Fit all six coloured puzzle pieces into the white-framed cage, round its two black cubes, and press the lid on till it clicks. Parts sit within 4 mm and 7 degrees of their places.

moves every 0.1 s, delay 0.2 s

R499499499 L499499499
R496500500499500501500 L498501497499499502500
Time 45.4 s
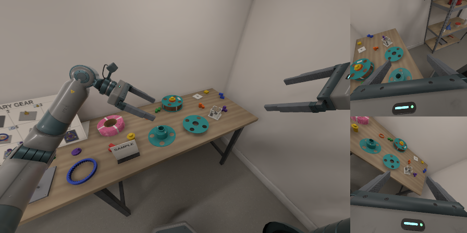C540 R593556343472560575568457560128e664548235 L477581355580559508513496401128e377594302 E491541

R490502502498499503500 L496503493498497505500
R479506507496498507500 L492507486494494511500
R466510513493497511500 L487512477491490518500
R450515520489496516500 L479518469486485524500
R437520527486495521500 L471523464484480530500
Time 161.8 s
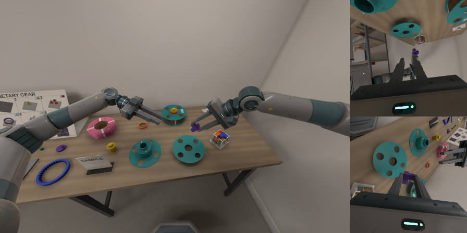C541 R533611353449583522433446551039e642557299 L483601356590537475527501596029e367581308 E500541

R578518503479521467500e483478518 L500499499
R567518501481518471500e483484518
R553520501485514477500e485492516
R536522500490510484500e486499514
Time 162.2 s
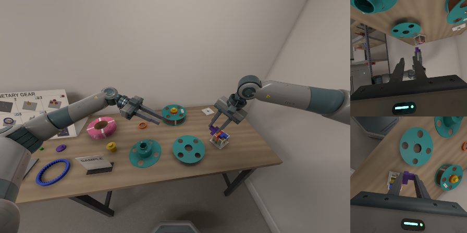C541 R557618354485598508435484574039e639551303 L483601355590537475527501596029e367581307 E500541

R521522499494506490500
R510517499
R503509499
R501504499
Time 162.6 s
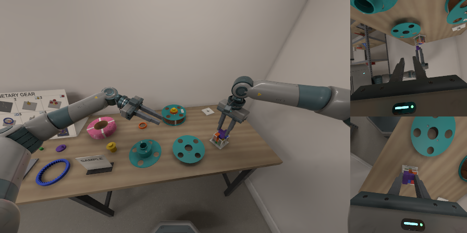C541 R566624354499600499441500581039e636550306 L483601355590537475527501596029e367581307 E500541

hold
hold
hold
hold
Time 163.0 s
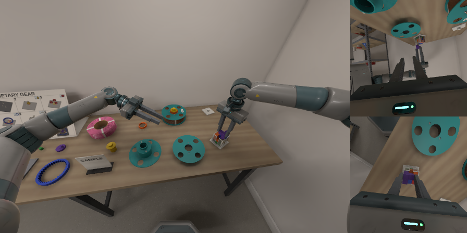C541 R566625354500600499441500581039e636551306 L483601355590537475527501596029e367581307 E500541

hold
hold
L501499499
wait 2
R500500499501500499500
R500502499502500498500
R500504499503499498500
R500505499
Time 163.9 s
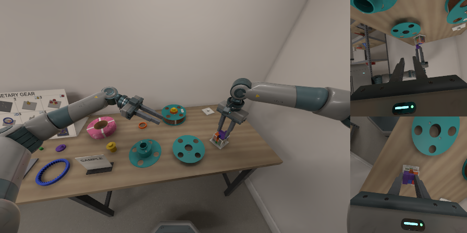C541 R566625354500600500441500581039e636551306 L483601355590537475527501596029e367581308 E500541

R500506499
R500506499
R500507499
R500507499
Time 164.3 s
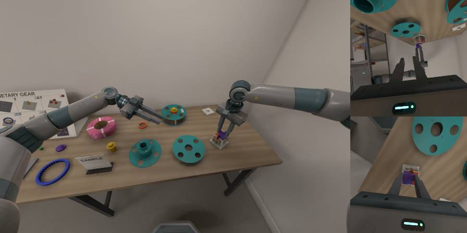C541 R566627355502600502440499580039e636552306 L483600356590537475527501596029e367581308 E500541

R500507499
R500506499
R500506499
R500507499
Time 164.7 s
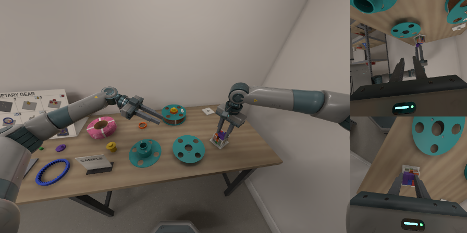C541 R566630354502600502440499580039e636553306 L483600356590537475527501596029e367581308 E500541

R500507499
R500507499
R500506499
R500506499
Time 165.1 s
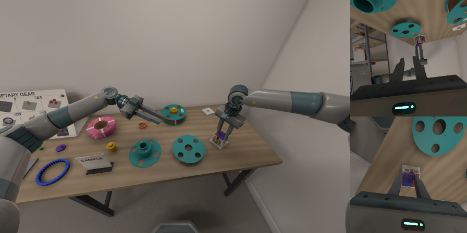C541 R566632355502600502440500580039e636554307 L483601355590537475527501596029e367581308 E500541

R500505499
R500504499
R500503499
R500502499
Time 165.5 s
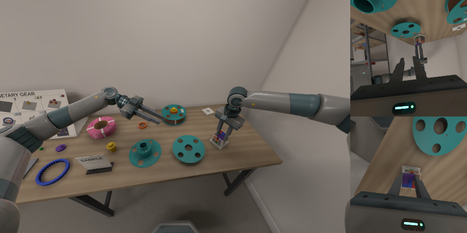C541 R566634354502600502440499580039e636555307 L483601356590537475527501596029e367581308 E500541

hold
hold
hold
R500499499500500500517
hold
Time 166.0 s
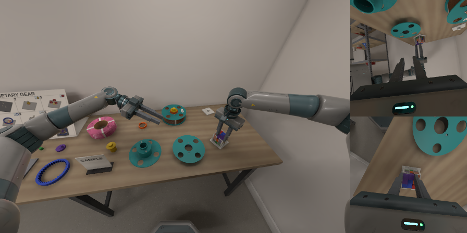C541 R566635354502600502440499580039e636555307 L483600355590537475527501596029e367581308 E500541

hold
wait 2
R500493499
R500487500500501500500
R500479508500504503500
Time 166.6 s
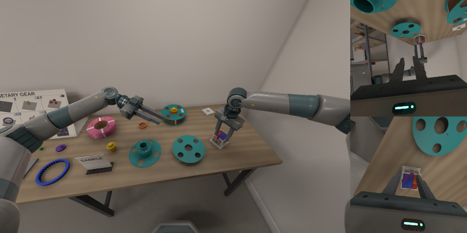C541 R566635354502600502440500580056e636555307 L483601356590537475527501596029e367581308 E500541

R501474518500509507500
R503476535500517514500
R505480550500524520500
R506486563500530525500e503510497
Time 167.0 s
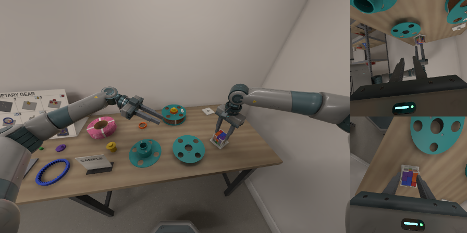C541 R566629358498600502445497583056e636553306 L483600356590537475527501596029e367581308 E500541

R507490571500533528500e500513500
R507492575500534529500
R508495577500535529500
R508496578500535529500
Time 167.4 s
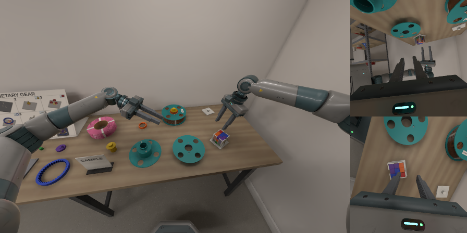C541 R568625376474596505474488596056e637557305 L483601356590537475527501596029e367581308 E500541

R508499579501536529500
R509506578501536528500
R510514577501535528500
R510523571501532526500
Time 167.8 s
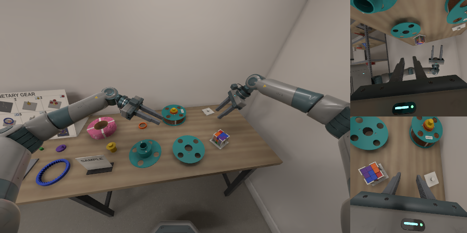C541 R571624400450584519515487598056e633565308 L483601355590537475527501596029e367581307 E500541

R508529563501528523500
R504533549501522517500
R499533536501515511500
R495529522500509506500
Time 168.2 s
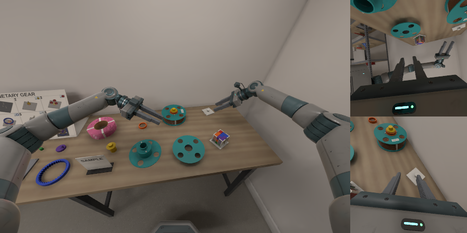C541 R574631422438569537548496588056e625577313 L483601355590537475527501596029e367581307 E500541

R493522512
R494513505
R497506501
hold
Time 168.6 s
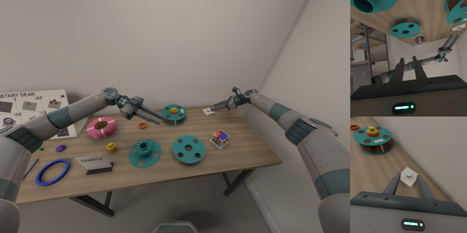C541 R573640430437564543557500582056e619583316 L483601355590537475527501596029e367581307 E500541

hold
hold
hold
R496503502501500500478
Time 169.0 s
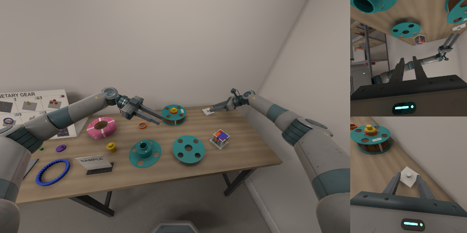C541 R572641430437564544557500582056e618583316 L483601355590537475527501596029e367581307 E500541

R492507505
R487513508
R484515510500501500500
R484515509
R487511508
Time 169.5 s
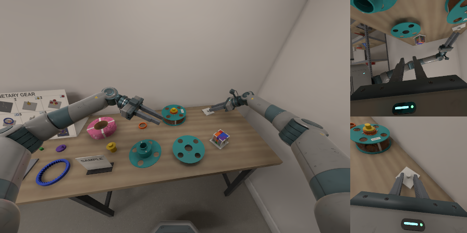C541 R570644432437564544557500582034e614585319 L483601355590537475527501596029e367581307 E500541

R492507504
hold
hold
hold
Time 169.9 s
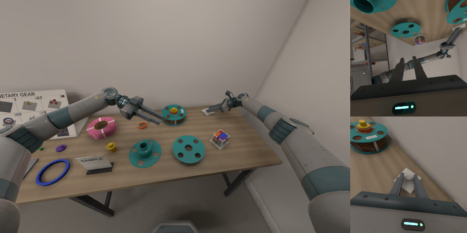C541 R566647435437564544558500582034e609587321 L483601355590537475527501596029e367581307 E500541

hold
R499498499500500500481 L500500499500500500540
L500500499500500500540
L500499499500500500540
R500498498500500500493 L500499499500500500532
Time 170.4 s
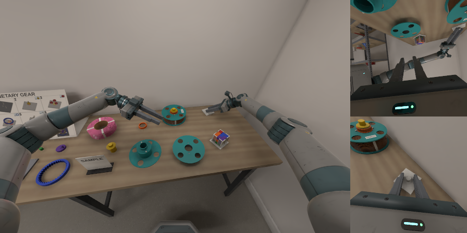C541 R566648435437564545558500582019e608587321 L483601355590537475527501596053e367581307 E500541

hold
hold
R500495498 L502499499502501499500
R500489499 L504500499505502499500
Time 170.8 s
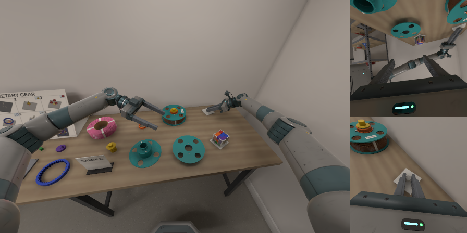C541 R566648435437564544558500582019e608586321 L483601355590537475527501596100e367581307 E500541

R500477495 L510502499511506499500
R500463487501499500500 L516504500518510498500
R501454473500498500500 L523506501526514497500
R501452455500496500500e555474469 L528507502531516497500
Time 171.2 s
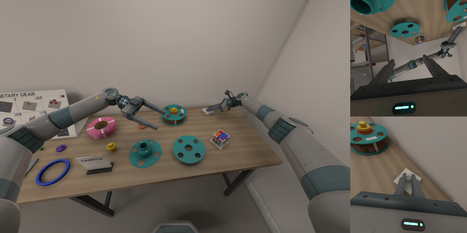C541 R566644435437564545558500581019e612584320 L485602355589537474530495595100e369582309 E500541

R501455440500495500500e560474462 L532508502535518496500
R501463426500493500500e561477454 L534508502537520496500
R500471417500493501500e558482449 L535509502539521495500
R500480412499492501500 L535510503540522495500
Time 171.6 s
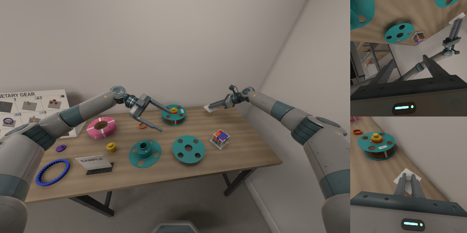C541 R566630422437564543556499583019e631576308 L493604356586543472545464582100e377584315 E500541

R500486410499492501500 L535510504540523495500
R501490409499491501500 L535510504539524495500
R501491409499491501500 L535509504539524494500
R501491411499492500500 L535509503538525494500
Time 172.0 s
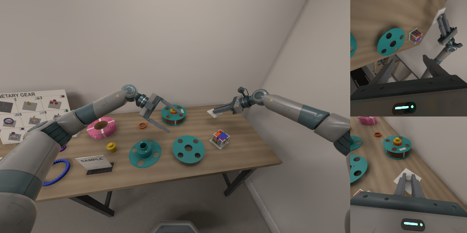C541 R567624397434564539550499587019e647571290 L504608357582550471557433547100e387587321 E500541

R500493418499492500500 L535509503538525494500
R499499431 L535509503538526494500
R499505448499495500500 L535509504538526493500
R499511469 L535509505537526493500
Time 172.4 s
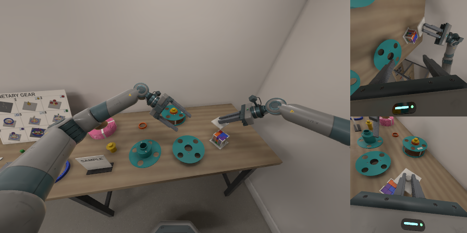C541 R567622371431564533543499590019e657568273 L515611359577556471559419501100e398588326 E500541

R499513484e502500495 L535509505537527493500
L535509504537527493500
R499505497500499500500 L535509504536528493500
L535508503536528493500
